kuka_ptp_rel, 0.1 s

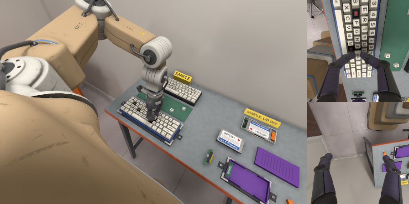R joints -25 132 19 115 -61 28 49, 327 -426 221, 0 0 -100, 0 100 0, 126, tips 0 -74 146, 0 74 147. L joints 96 50 -113 123 -73 -7 -6, 305 311 59, 0 0 -100, 98 22 0, 11, tips 0 14 146, 0 -13 147. Torso joints 556. Base. Head 48 50. Camera 69 57 571, 43 48 -77, 74 -67 0

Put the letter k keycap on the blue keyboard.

R: PTP_REL {A1 0.07, A2 -0.03, A3 -0.01, A4 0.05, A5 -0.03, A6 0.00, A7 0.01}
L: PTP_REL {A1 0.02, A2 0.02, A3 0.01, A4 0.07, A5 -0.02, A6 -0.01, A7 0.05}
L: GRIP(0.0)
